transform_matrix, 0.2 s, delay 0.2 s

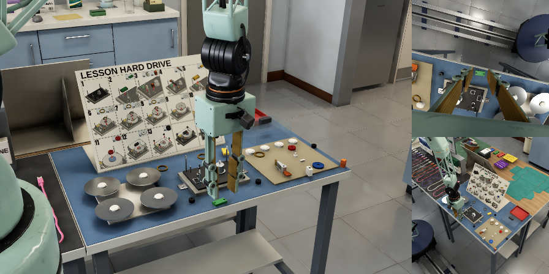R 660 66 56, 0 0 -100, -95 31 0, 46. Base. Camera -110 -517 665, 69 57 -44, 64 -77 0
matrix: -0.307 -0.952 0.002 0.660 -0.952 0.307 -0.001 0.066 0.000 -0.002 -1.000 0.056; gripper: 0.046
base: 0.000 0.000 0.000

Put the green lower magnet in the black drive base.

matrix: -0.307 -0.952 0.002 0.659 -0.952 0.307 0.000 0.066 0.000 -0.002 -1.000 0.047
